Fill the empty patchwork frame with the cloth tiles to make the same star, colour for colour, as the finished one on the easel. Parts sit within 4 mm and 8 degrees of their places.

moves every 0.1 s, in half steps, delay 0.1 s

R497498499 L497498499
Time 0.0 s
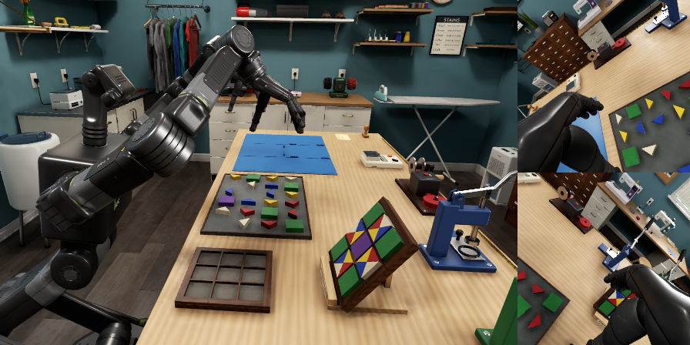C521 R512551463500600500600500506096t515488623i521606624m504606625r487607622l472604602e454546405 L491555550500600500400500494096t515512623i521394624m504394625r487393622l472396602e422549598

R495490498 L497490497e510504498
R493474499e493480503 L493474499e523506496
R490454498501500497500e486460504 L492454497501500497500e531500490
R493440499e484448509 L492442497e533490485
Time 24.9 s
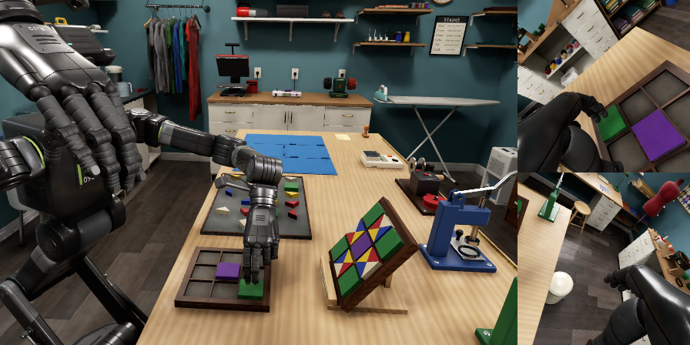C521 R456530335500600500591500458096t515488623i521606624m504606625r487607622l472604602e378533360 L500619414501600501508499600067t515494624i524412626m506412626r490460566l479461559e479581511

L520498640501504502500
L519498639
L518498637
L519500639501502502500e484502615
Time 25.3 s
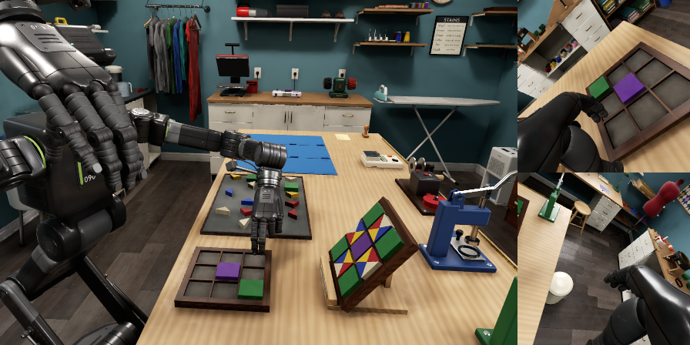C521 R456529335500600500591500458096t515488623i521606624m504606625r487607622l472604602e378533360 L504618440501600500510500599067t515495624i524412626m506412626r490460566l479461559e482584535

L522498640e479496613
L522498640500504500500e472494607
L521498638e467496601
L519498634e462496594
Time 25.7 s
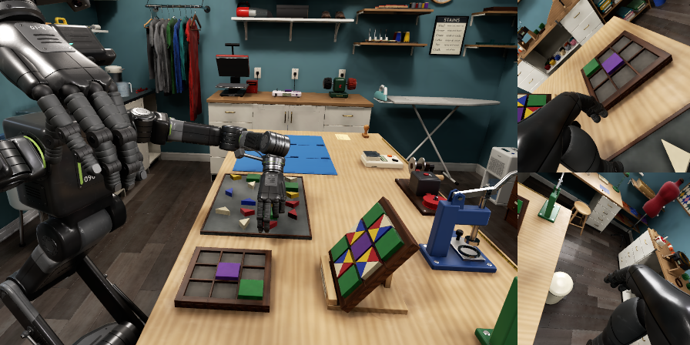C521 R456529335500600500591500458096t515488623i521606624m504606625r487607622l472604602e378533360 L508618466501600500511500599067t515495624i524412626m506412626r490460566l479461559e478584556

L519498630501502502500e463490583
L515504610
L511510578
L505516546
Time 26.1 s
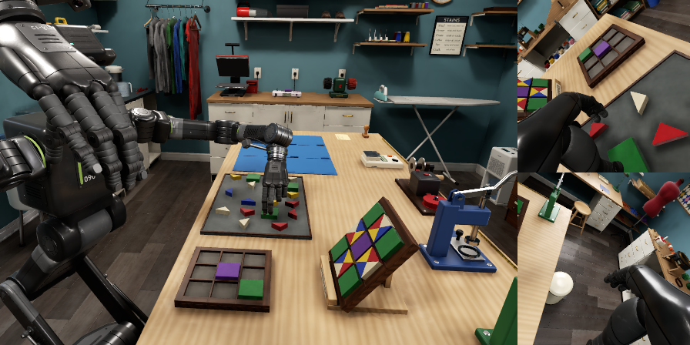C521 R456529335500600500591500458096t515488623i521606624m504606625r487607622l472604602e378533360 L511618490500600500513500599067t515495624i524412626m506412626r490460566l479461559e470582573

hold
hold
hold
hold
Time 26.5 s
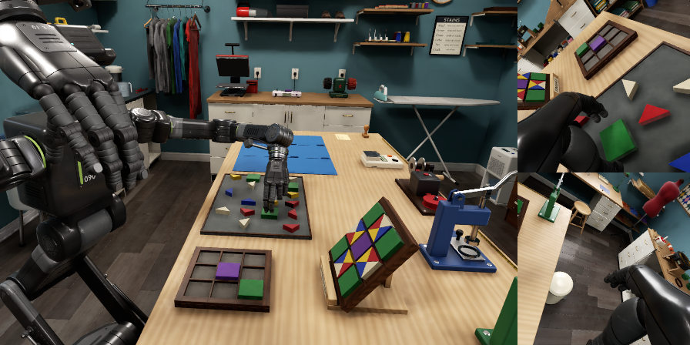C521 R456529335500600500591500458096t515488623i521606624m504606625r487607622l472604602e378533360 L512620496500600500513500599067t515495624i524412626m506412626r490460566l479461559e468582576

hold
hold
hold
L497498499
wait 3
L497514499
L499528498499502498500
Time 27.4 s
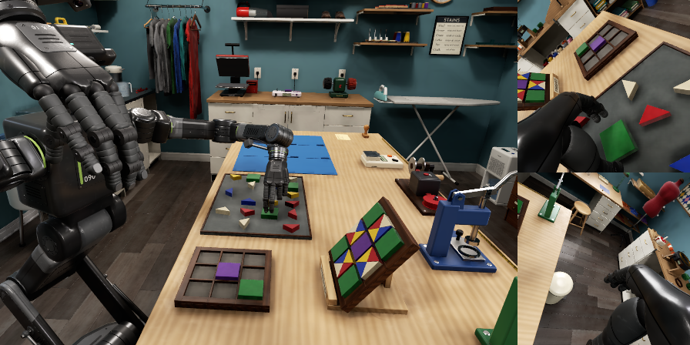C521 R456529335500600500591500458096t515488623i521606624m504606625r487607622l472604602e378533360 L512620495500600500513500599067t515495624i524412626m506412626r490460566l479461559e468582576

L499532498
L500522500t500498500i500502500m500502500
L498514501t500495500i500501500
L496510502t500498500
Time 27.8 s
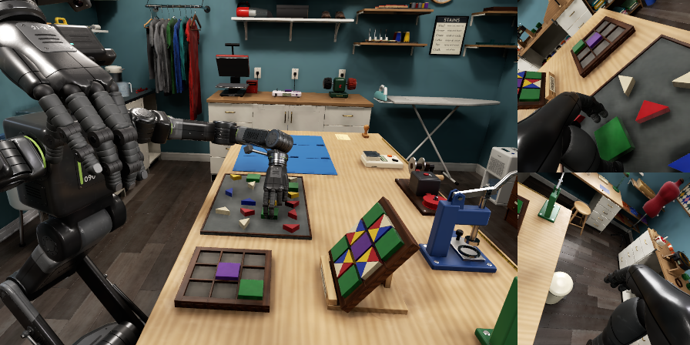C521 R456529335500600500591500458096t515488623i521606624m504606625r487607622l472604602e378533360 L512626495501600500514500599067t515494624i524412626m506412626r490460566l479461559e468584576

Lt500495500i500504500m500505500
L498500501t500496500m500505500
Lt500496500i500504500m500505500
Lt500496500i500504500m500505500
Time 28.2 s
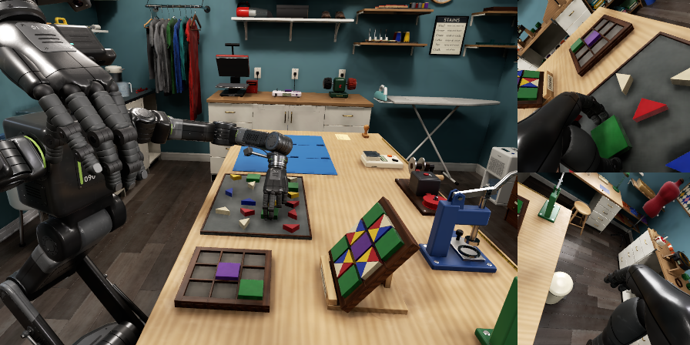C521 R456529335500600500591500458096t515488623i521606624m504606625r487607622l472604602e378533360 L512627495501600500514500599057t515489624i524416626m506417626r490460566l479461559e468585576

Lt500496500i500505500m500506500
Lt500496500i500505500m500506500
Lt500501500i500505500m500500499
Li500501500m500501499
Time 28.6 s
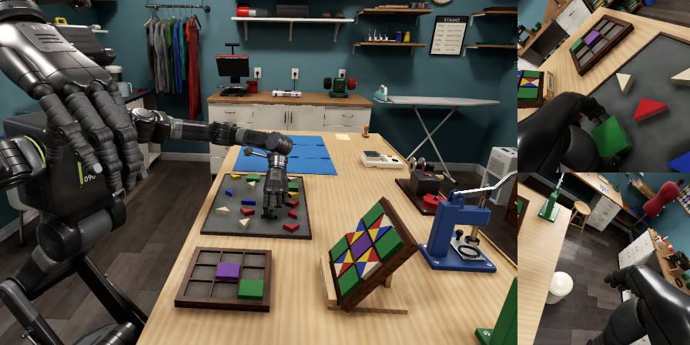C521 R456529335500600500591500458096t515488623i521606624m504606625r487607622l472604602e378533360 L512627495501600500514500599050t515487625i524421626m506422626r490460566l479461559e468585576

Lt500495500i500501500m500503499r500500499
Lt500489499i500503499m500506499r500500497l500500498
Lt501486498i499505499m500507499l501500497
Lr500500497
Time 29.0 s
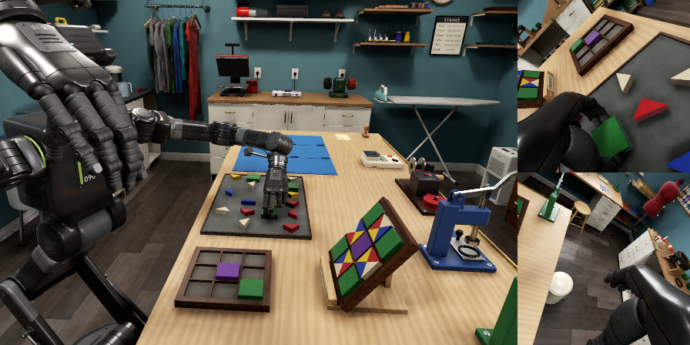C521 R456529335500600500591500458096t515488623i521606624m504606625r487607622l472604602e378533360 L512627495501600500514500599049t515487625i524422625m506423625r490460564l478461558e468585576

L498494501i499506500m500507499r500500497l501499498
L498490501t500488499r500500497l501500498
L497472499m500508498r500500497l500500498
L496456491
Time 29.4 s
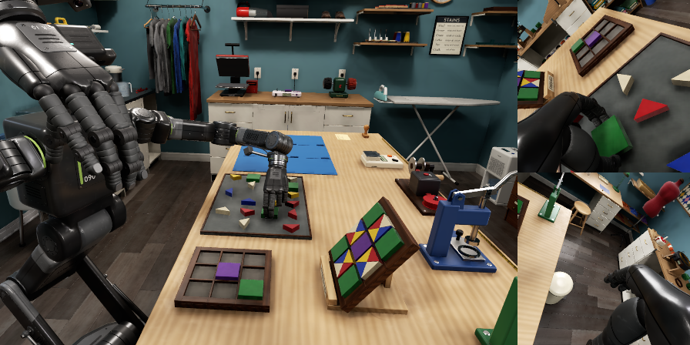C521 R456529335500600500591500458096t515488623i521606624m504606625r487607622l472604602e378533360 L512626495501600500514500599048t515486624i523422626m507423626r490460561l479460555e468585576

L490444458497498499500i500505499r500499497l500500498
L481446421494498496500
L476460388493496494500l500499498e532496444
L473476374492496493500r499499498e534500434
